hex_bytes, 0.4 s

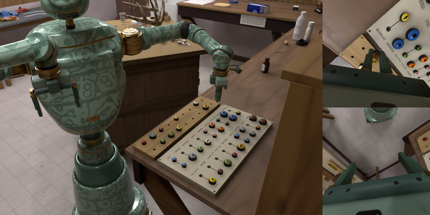R -355 462 733, 0 100 0, 89 0 45, 110. L 252 638 1068, -2 100 0, -2 0 -100, 17. Base. Camera 699, -1 54 84, 100 3 0

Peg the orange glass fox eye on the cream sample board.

800800800800800800000AFAB6C7F77EA7FDBABFD5800800800
